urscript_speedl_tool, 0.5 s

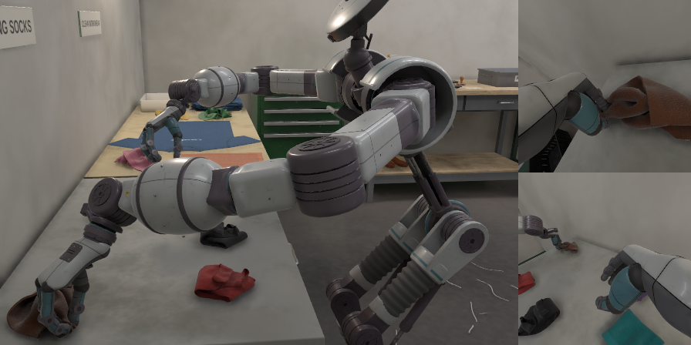R -281 402 1446, 27 82 -51, -89 0 -46, 39, tips 21 28 153, 30 88 155, 6 88 155. L -378 573 832, -3 100 -4, 58 5 81, 5, tips 19 -46 152, 31 -70 154, 6 -71 153. Base. Camera 1394, 0 30 95, 100 -1 0

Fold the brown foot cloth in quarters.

speedl(in_tool([0.000, 0.000, 0.000, 0.00, 0.00, 0.00]), a=5) # right
rq_move(170) # right
set_thumb([0.000, 0.000, 0.000]) # right
set_index([0.000, 0.000, 0.000]) # right
set_middle([0.000, 0.000, 0.000]) # right
speedl(in_tool([0.002, 0.004, -0.038, -0.03, 0.00, 0.00]), a=5) # left
rq_move(255) # left
set_thumb([0.000, 0.000, 0.000]) # left
set_index([0.000, 0.000, 0.000]) # left
set_middle([0.001, 0.003, -0.002]) # left
set_base([0.000, 0.000, 0.000])
